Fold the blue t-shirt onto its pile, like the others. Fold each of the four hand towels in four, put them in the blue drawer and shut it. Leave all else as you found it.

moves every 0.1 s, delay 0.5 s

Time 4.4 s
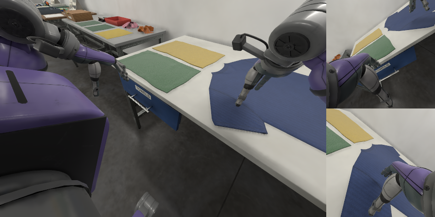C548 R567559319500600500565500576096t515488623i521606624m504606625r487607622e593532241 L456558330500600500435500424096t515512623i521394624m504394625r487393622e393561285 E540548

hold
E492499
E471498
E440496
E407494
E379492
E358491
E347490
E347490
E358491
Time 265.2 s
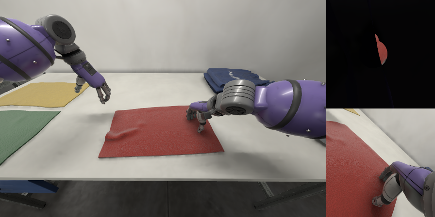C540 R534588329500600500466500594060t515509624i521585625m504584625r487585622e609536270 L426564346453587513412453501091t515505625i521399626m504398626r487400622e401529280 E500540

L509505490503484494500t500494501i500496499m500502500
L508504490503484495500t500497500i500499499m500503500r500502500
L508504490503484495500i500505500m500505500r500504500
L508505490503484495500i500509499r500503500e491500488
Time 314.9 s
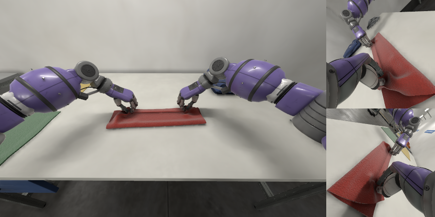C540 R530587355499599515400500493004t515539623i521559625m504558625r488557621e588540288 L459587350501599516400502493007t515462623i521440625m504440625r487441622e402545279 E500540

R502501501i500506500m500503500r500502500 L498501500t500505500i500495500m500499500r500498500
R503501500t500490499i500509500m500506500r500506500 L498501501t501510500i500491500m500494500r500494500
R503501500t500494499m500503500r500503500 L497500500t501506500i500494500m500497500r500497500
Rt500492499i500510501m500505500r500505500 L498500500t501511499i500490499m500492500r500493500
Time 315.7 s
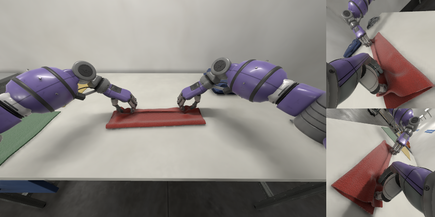C540 R532587355499599515400500493030t515523624i521569624m504568625r488568621e589540288 L456587350500599516400502493035t515479624i521427625m504430625r487429622e401545278 E500540

Rt500505500i501500500m500498499r500496500 L499501500t500502501i500497500m500501500r500501500
Rt501512500i500495500m500496499r500495500 Lt500492501i500505501m500503500r500505500
Rt501518499i500491499m500495499 Lt500484500i500509500m500505499
Rt501517498i500490499m500496499 Lt501480498i500512500m500505499
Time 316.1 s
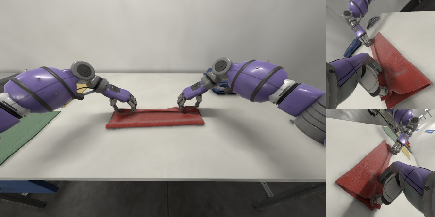C540 R533587355499599515400500493047t515514624i521578625m504574625r487575622e589540288 L455587350500599516400502493053t516488623i521418625m504422625r487422622e400545278 E500540

R502497498t500509498i500494499m500498499r500501500 L501496500t501486498m500505499r500503500
R504492496500502500500t500498500i500499500m500501500r500502500 L502491499t500494499i500505500m500504500r500505500e499492501
R506487495500503500500t499485502i500507501m500508501r500508500 L503486498499500500500t500501501i500501500m500502500r500503500
R507486495t499490502i500502501m500504501r500502500 L502485498t499505501m500499500r500500499
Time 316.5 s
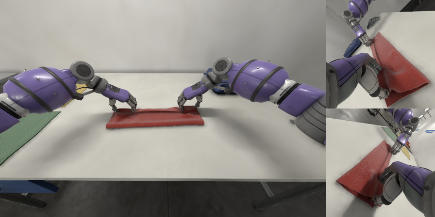C540 R533587355499599515400500493044t515517624i521579625m504573625r487572622e589540288 L455587350500599516400502493058t515491624i521415625m504421625r487421622e400545278 E500540

R507486495499502500500t499488502i500506501m500507501r500506500e509491494 L502486498t499513502i500493501m500492501r500492500
R506487495499503501500t500497500i501500500m500501500r500501500e508492496 L502487498t499506501i500499501m500497501r500498500
R505486495t500493500i500506500m500506500r500506500e508492495 L502486498499500500500t500508501i500495501m500494501r500494500
R506487494499502500500t500494500i500506500m500505500r500505500 L502486498t500506500i500495500m500495500r500494500
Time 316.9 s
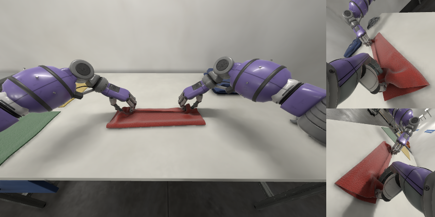C540 R534585354500599515400500495027t516529622i521571624m504570624r487572622e591539286 L456585350500599516400501493031t516473622i521427625m504428624r487427622e400543278 E500540

R505490496 L502490499r500494500
hold
hold
hold
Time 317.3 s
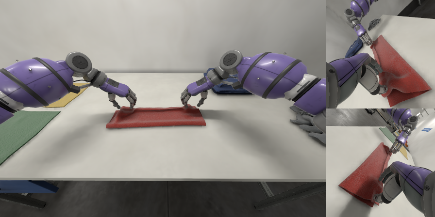C540 R536579352499599515400500498045t515517624i521576625m504577625r487578622e595535284 L456578349500599515400501493044t515483624i521423626m504423625r487423622e400540278 E500540

R506497497500504501500 L511500498498500500500
R512495495500508502500 L522500497497501500500t500501500i500499500m500499500r500499500
R516494494500510502500 L527500496497501500500
R516494493499510502500 L526501496497501500500t500502500
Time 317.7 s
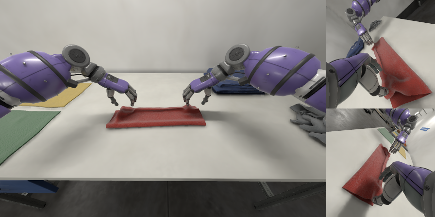C540 R538576350500599514400500500056t515511624i521582626m504582625r487582622e596534283 L457575348500599514400501493055t515488624i521418626m504418625r487417622e400539279 E500540

R515493494499510502500 L525501496497501500500r500499500
R515494494499509502500 L525501496497501499500i500499500m500499500r500499500e512499509
R515494494499509502500 L525500496497501499500e512497509
R515494494499510502500 L525500496497501499500r500499500
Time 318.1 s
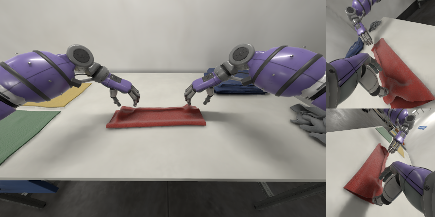C540 R541574349499599514400499505056t515511624i521582626m504582625r487582622e599534281 L461575347500599512400501494056t515488624i521418626m504417625r487417622e402539281 E500540

R515494494500510502500 L526501495497501499500
R515493494500509502500 L525502496497501500500
R515493493499509502500 L522504497
R515494494499510502500 L518506497499500500500
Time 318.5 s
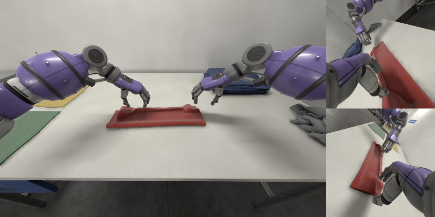C540 R547572347498599513402496520056t515511624i521582626m504582625r487582622e606533274 L473576345501600507400501495058t515490624i521417626m504417625r487416622e407540285 E500540

R515494494499510502500 L516508497
R515494494500509501500 L515509497
R515494494500509501500 L515509497
R515494493499510502500 L515508498
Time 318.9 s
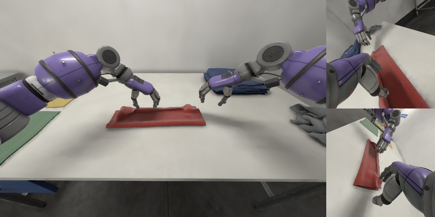C540 R554569344497599513407493535056t515511624i521582626m504582625r487582622e612532266 L485576343501600502400502497059t515490624i521416626m504416625r487415622e414540289 E500540

R516494493499510502500 L510507499e504500502
R516494494499509502500 L503507499
R515494494499509502500 L500507500
R515494494500510502500 L500508500
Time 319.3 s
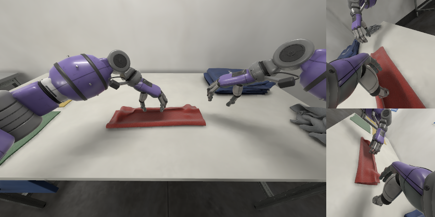C540 R561566341497599512413491548056t515511624i521582626m504582625r487582622e617531260 L491579342501600502400501497059t515490624i521416626m504416625r487415622e417542290 E500540

R515493494500510502500 L500507500
R515493494499509502500 L500507500
R515494494499509501500 L500507500
R514495494499509501500 L500507500
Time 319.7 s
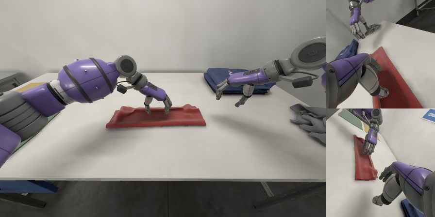C540 R567564339496599512420489559056t515511624i521582626m504582625r487582622e619531255 L495582342501600502400502496059t515490624i521416626m504416625r487415622e419542291 E500540

R509496496500506501500
hold
hold
R500501500 Lt501501500
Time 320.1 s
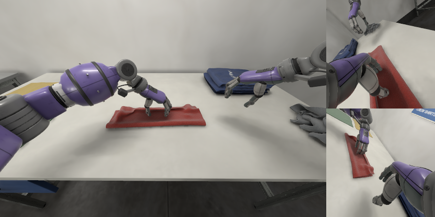C540 R574561336494599512431487571056t515511624i521582626m504582625r487582622e622530247 L495586342502600502400502497059t515490624i521416626m504416625r487415622e419544291 E500540

L500501500t501498500i500502500m500502500r500502500
Lt501495500i500501500m500501500r500506500
Lt501489499i500505499m500503499
Lt501483498i500508499m500505499
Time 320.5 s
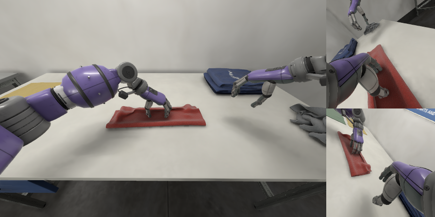C540 R577559334494599512436487576056t515511624i521582626m504582625r487582622e623530245 L495587342502600502400502497059t514490624i521416626m504416625r487415622e419544291 E500540

Lt501483498i500510499m500506499r500503500
Li500508500m500506500r500505500
Lt500494499m500506500r500507500
Lt499500500i500503500m500505500r500507500
Lr500505500
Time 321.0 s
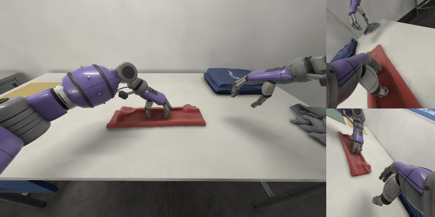C540 R577559334494599512436487576056t515511624i521582626m504582625r487582622e623530245 L495587342502600502400502497047t516481624i521421625m504419625r487421622e419544291 E500540

Lt500504501r500502500
Lt499507502i500500501m500501501r500498500
Lt500503501i500501500m500499501r500502500
Lt500496499i500504499m500501500
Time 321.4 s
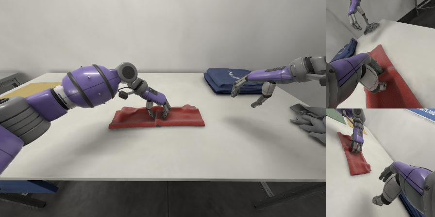C540 R577559334494599512436487576056t515511624i521582626m504582625r487582622e623530245 L495587342502600502400502497029t516471622i521428625m504426624r487428622e419545291 E500540

Lt501487497i500508498m500504499r500504500
Lt501483496i500510498m500505499
Lt501485496
Lt501489497i500507499m500504499r500502500
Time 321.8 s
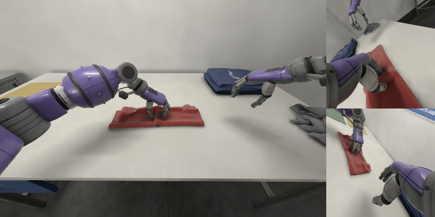C540 R577559334494599512436487576056t515511624i521582626m504582625r487582622e623530245 L495587342502600502400502497032t515475624i521428625m504427625r487429622e419545291 E500540

Lm500504500r500503500
Lt501492498i500507498m500505499r500503500
Li500507498m500505499r500503500
Lt501491497i500508498m500505499r500503500
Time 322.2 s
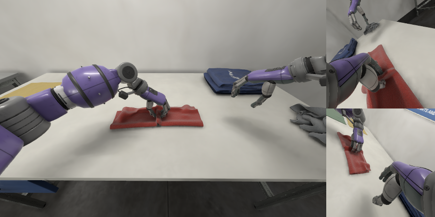C540 R577559334494599512436487576056t515511624i521582626m504582625r487582622e623530245 L495587342502600502400502497014t516463621i521436624m504431624r487433622e419545291 E500540

hold
Lt501490497m500505499
Li500508498r500501500
Lr500501500
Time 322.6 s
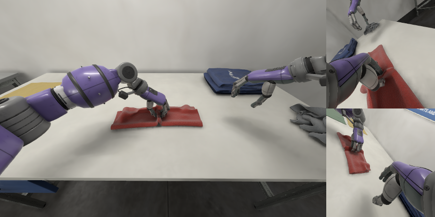C540 R577559334494599512436487576056t515511624i521582626m504582625r487582622e623530245 L495587342502600502400502497011t516461621i521437624m504433624r487436622e419545291 E500540

Lm500506499r500502500
Lt500489496i499509497m500506498
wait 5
L500492500
L500485500500500499500
L500481500r500501500
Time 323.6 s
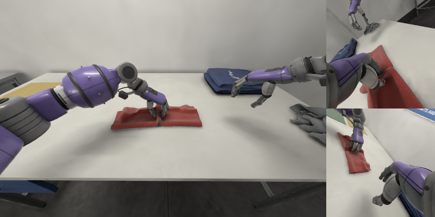C540 R577559334494599512436487576056t515511624i521582626m504582625r487582622e623530245 L495587342502600502400502497010t516461622i520438624m504434625r487439622e419545291 E500540

L499481499
L499481499
L500481499500500499500
L500480499e499488501
L499481499
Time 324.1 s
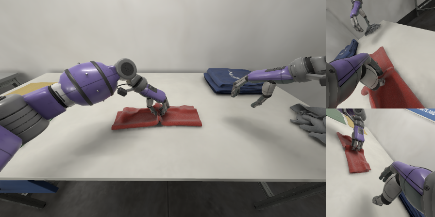C540 R577559334494599512436487576056t515511624i521582626m504582625r487582622e623530245 L495583342502600502400502497009t517460622i520438624m504435625r487440622e418543291 E500540

L498480499500500499500
L497479498500500498500
L497479497500501497500
L497478497500501497500
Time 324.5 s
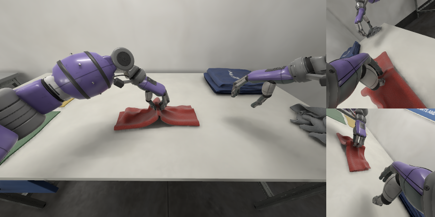C540 R577559334494599512436487576056t515511624i521582626m504582625r487582622e623530245 L495574341503600502400503497009t517460622i520438624m504435625r487440622e418539291 E500540

L497478497
L497479497500500498500
L497478496500500497500
L496479496500501497500e496490498
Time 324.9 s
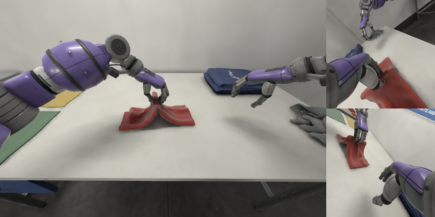C540 R577559334494599512436487576056t515511624i521582626m504582625r487582622e623530244 L494566340505600502400505497009t517461622i520438624m504435625r487440622e417536291 E500540

L496479497500501498500
L497479497500500498500
L497478497500500498500
L496479497500501498500
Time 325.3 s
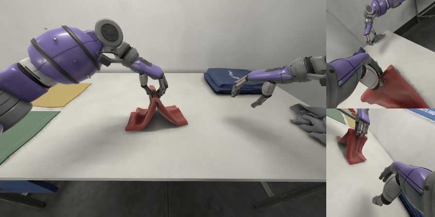C540 R577559334494599512436487576056t515511624i521582626m504582625r487582622e623530245 L492556339509600502400510497009t517461622i520438624m504435625r487440622e415532290 E500540

L493482495499501498500
L489486493499500498500
L487487492500500498500
L486487492500501498500
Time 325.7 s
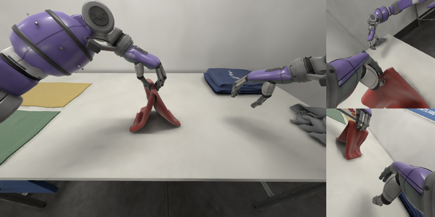C540 R577560334494599512436487576056t515511624i521582626m504582625r487582622e623530245 L491548338512599502401512498009t517461622i520438624m504435625r487440622e414529289 E500540

L487487491499501498500
L487487492499500498500
L487487492499500498500
L487487492499501498500e491495493
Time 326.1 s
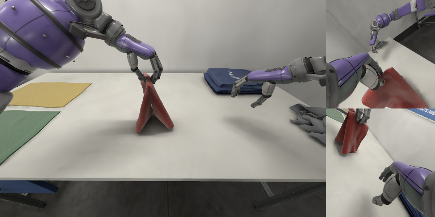C540 R577560334494599512436487576056t515511624i521582626m504582625r487582622e623530245 L487540335516599502401516499009t517461622i520438624m504434625r487440622e411527288 E500540

L487487492e490495491
L487488492500501498500
L487492491
L486498492
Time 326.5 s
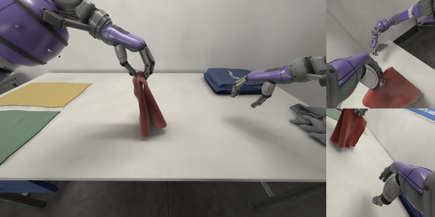C540 R577560334494599512436487576056t515511624i521582626m504582625r487582622e623530245 L481534331519598501402519499009t517461622i520438624m504434625r487440622e407526285 E500540

L486499492
L486499491
L487499491
L487499491
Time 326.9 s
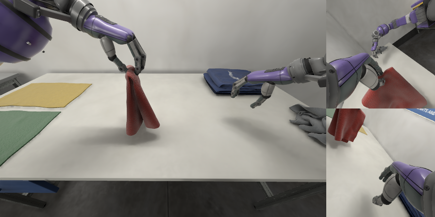C540 R577560334494599512436487576056t515511624i521582626m504582625r487582622e623530245 L477531328521598501402521501009t517460622i520438624m504434625r487440622e404525283 E500540

L486499491
L486499491
L487499492
L487499492
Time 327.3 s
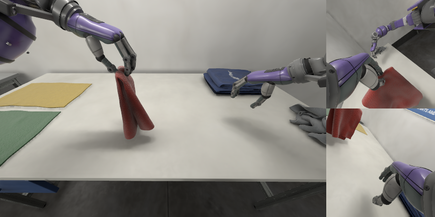C540 R577560334494599512436487576056t515511624i521582626m504582625r487582622e623530245 L470530324521598500402521501009t517460622i520438624m504434625r487440622e399527278 E500540

L486499491
L487499491
L492499495
hold
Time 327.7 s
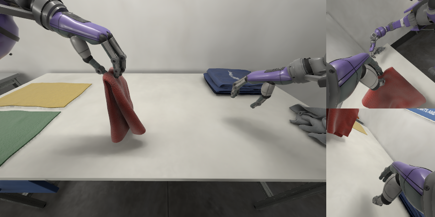C540 R577560334494599512436487576056t515511624i521582626m504582625r487582622e623530245 L464530320521598501402521501009t517460622i520438624m504434625r487440622e395527274 E500540

hold
hold
hold
hold
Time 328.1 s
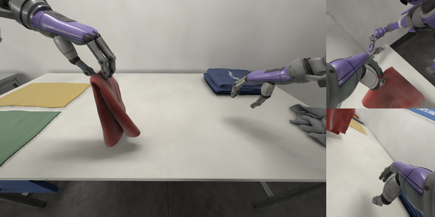C540 R577560334494599512436487576056t515511624i521582626m504582625r487582622e623530245 L459529317521598500402521501009t517461622i520438624m504434625r487440622e392528270 E500540

hold
L493503497e495499494
L487506494e490501487
L483508492
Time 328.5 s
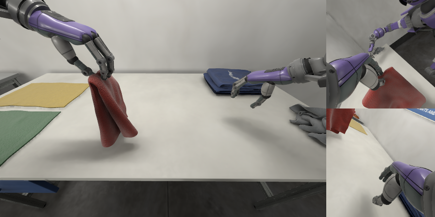C540 R577560334494599512436487576056t515511624i521582626m504582625r487582622e623530245 L459529317521598500402521501009t517461622i520438624m504434625r487440622e392528270 E500540

L484508493
L483508493
L484508493
L484508493
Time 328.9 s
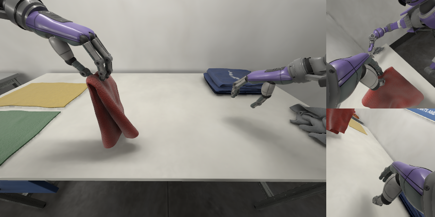C540 R577560334494599512436487576056t515511624i521582626m504582625r487582622e623530244 L457530316521598500402521500009t517461622i520438624m504434625r487440622e391527269 E500540

L484508493
L484508493
L483509493
L484511496
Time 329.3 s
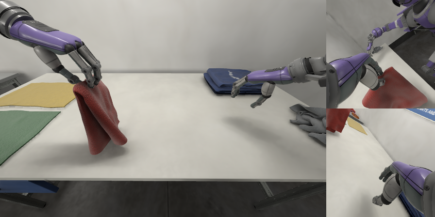C540 R577560334494599512436487576056t515511624i521582626m504582625r487582622e623530245 L450534313521598501402521501009t517461622i520438624m504434625r487440622e385530262 E500540

L485513499499500499500
L485515500
L485515500500500499500
L484515500
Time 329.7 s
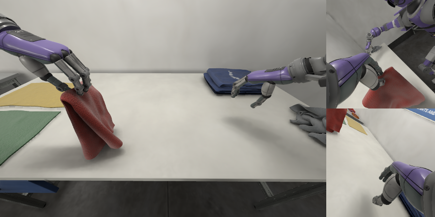C540 R577560334494599512436487576056t515511624i521582626m504582625r487582622e623530245 L443538310521598500402521501009t517461622i520438624m504434625r487440622e382531256 E500540

L484515500500500499500
L484515500500500498500
L485515500
L485515500500500499500
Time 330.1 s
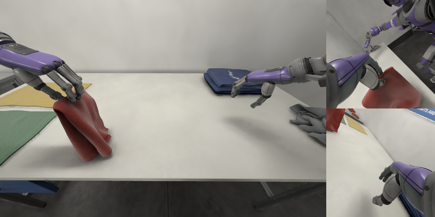C540 R577560334494599512436487576056t515511624i521582626m504582625r487582622e623530245 L436544310523597500403523500009t517460622i520438624m504434625r487440622e380533251 E500540

L485515500500500499500
L485515500500500498500
L484514500500500497500
L485514500500500497500
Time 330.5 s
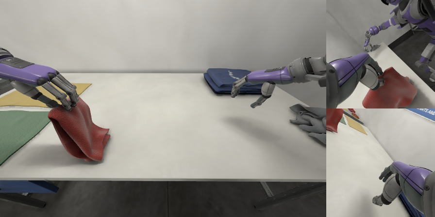C540 R577560334494599512436487576056t515511624i521582626m504582625r487582622e623530245 L429550310525597500403525500009t517460622i520438624m504434625r487440622e378535247 E500540

L484514501500500497500
L484514500500500497500
L485514500500500497500
L485515500500500497500
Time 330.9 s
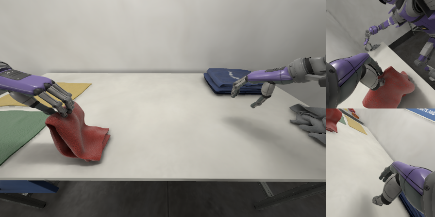C540 R577560334494599512436487576056t515511624i521582626m504582625r487582622e623530245 L423556310528596500404528500009t517460622i520438624m504434625r487440622e378536244 E500540

L484515500500500497500
L485514500500500497500
L484514500500500497500
L484513500500500496500e500500503
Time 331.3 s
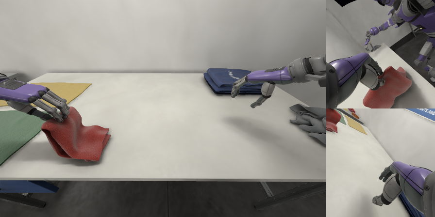C540 R577560334494599512436487576056t515511624i521582626m504582625r487582622e623530245 L417562310532595500405532500009t517460622i520438624m504434625r487440622e377537242 E500540

Re500499501 L484513500500500496500t500489496
L483512500500500496500
L483513500500500496500
L484513500500500496500
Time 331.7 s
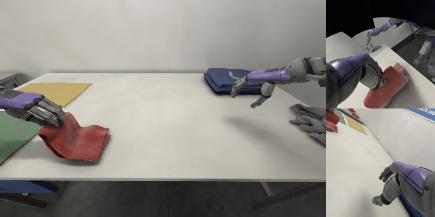C540 R577560334494599512436487576056t515511624i521582626m504582625r487582622e623530245 L411568310537593500407537500009t517461622i520438624m504434625r487440622e377538242 E500540

L484513500500500496500
L484512500500500496500
L484512500500500495500
L485510501500500496500
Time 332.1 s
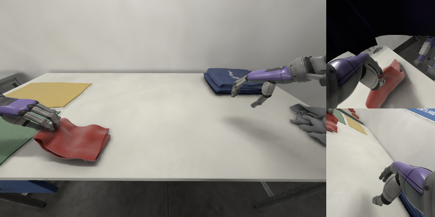C540 R577559334494599512436487576056t515511624i521582626m504582625r487582622e623530244 L404573310543591500410543500009t517460622i520438624m504435625r487440622e377538243 E500540

L487509501500500498500
L488507500500500499500
L489508500499500498500
L492509500499501497500e508499517
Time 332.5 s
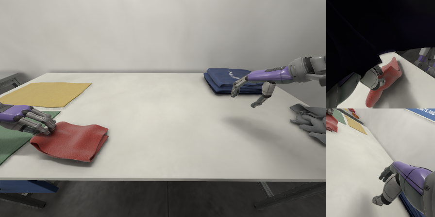C540 R577560334494599512436487576056t515511624i521582626m504582625r487582622e623530244 L396579310550587500413550500009t517460622i520438624m504435625r487440622e379542248 E500540

L492508500499501498500e508491518
L491502500500499500500e504488513
L494500500e502493506
hold
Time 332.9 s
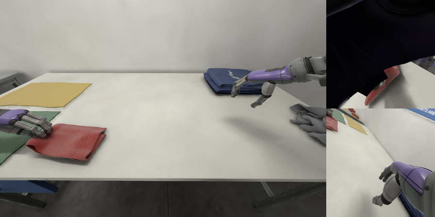C540 R577560334494599512436487576056t515511624i521582626m504582625r487582622e623530244 L391582310553585500415553500009t517460622i520438624m504435625r487440622e382545253 E500540

hold
hold
L499499500
L498499500500500501500t499491497i500508498
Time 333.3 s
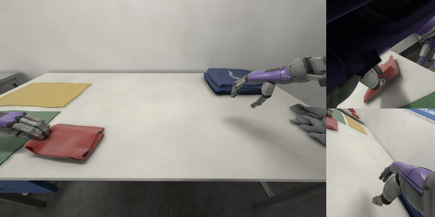C540 R577560334494599512436487576056t515511624i521582626m504582625r487582622e623530244 L388584310554584500416554500009t517460622i520438624m504435625r487440622e384542259 E500540

Lt499494498i500506498m500504499
L499500500500500501500t499495499i500505499
L498500500500500502500t499499500i501503500m500502500r500498500
L498499500t498506501i501499500m501500500r500495500
L498499500500500501500t498515501i501491500m500494500r500491500
